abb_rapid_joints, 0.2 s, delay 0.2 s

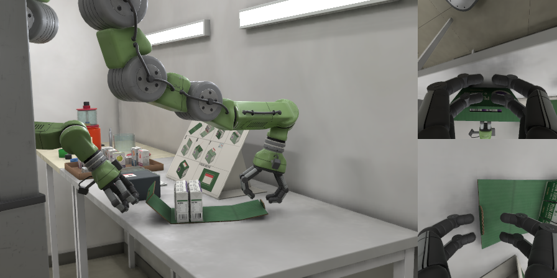R joints 6 18 42 27 145 124 -9, 541 -208 36, -22 17 -96, -74 61 27, 41, tips 18 -28 130, 18 28 130, -18 28 130, -18 -28 130. L joints -51 -52 17 122 156 59 89, 264 22 34, 46 -38 -80, 64 77 0, 12, tips 18 14 131, 18 -14 130, -18 -15 131, -18 14 130. Torso joints 814. Base. Camera -484 -1061 387, 69 71 -13, 72 -70 -2
T_ROB_R: MoveAbsJ [5.9,17.6,41.6,27.2,145.3,124.0,-9.3], vmax, fine, tool0;
T_ROB_R: g_MoveTo 40.7;
T_ROB_R: Set_thumb [18.1,-28.3,130.4];
T_ROB_R: Set_index [18.4,28.4,130.3];
T_ROB_R: Set_middle [-18.4,28.2,130.1];
T_ROB_R: Set_ring [-18.4,-28.4,130.3];
T_ROB_L: MoveAbsJ [-50.6,-52.4,17.5,121.6,155.5,59.0,88.6], vmax, fine, tool0;
T_ROB_L: g_MoveTo 12.4;
T_ROB_L: Set_thumb [18.5,14.2,130.7];
T_ROB_L: Set_index [18.4,-14.2,130.5];
T_ROB_L: Set_middle [-18.4,-14.5,131.1];
T_ROB_L: Set_ring [-18.4,14.3,130.2];
Set_torso [813.7];
Set_base [0.0,0.0,0.0];

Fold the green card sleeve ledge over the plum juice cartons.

T_ROB_R: MoveAbsJ [5.9,19.7,35.1,27.9,149.0,117.2,-6.0], vmax, fine, tool0;
T_ROB_R: g_MoveTo 40.2;
T_ROB_R: Set_index [18.4,28.5,130.2];
T_ROB_R: Set_middle [-18.4,28.3,130.0];
T_ROB_R: Set_ring [-18.4,-29.0,130.2];
T_ROB_L: MoveAbsJ [-51.0,-51.7,17.2,120.3,155.2,59.4,89.0], vmax, fine, tool0;
T_ROB_L: g_MoveTo 13.1;
T_ROB_L: Set_thumb [18.4,14.7,130.4];
T_ROB_L: Set_index [18.4,-14.7,130.3];
T_ROB_L: Set_middle [-18.4,-14.8,131.6];
T_ROB_L: Set_ring [-18.4,14.0,130.1];
Set_base [0.0,-0.1,0.0];
